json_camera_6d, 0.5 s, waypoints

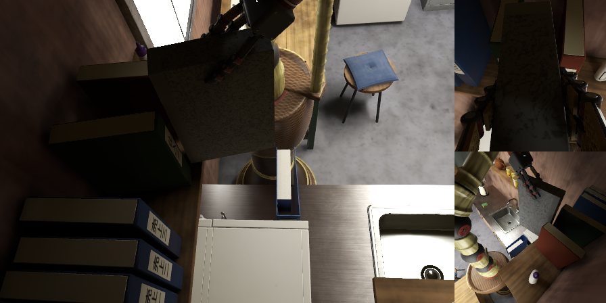R -29 -170 708, -64 46 62, -16 -87 47, 62. Camera 1586, -14 -45 -88
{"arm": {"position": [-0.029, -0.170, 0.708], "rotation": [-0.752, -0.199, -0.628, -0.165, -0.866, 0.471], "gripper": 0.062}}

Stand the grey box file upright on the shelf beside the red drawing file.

{"arm": {"position": [-0.186, -0.158, 0.722], "rotation": [-0.759, -0.253, -0.600, -0.071, -0.884, 0.463], "gripper": 0.053}}
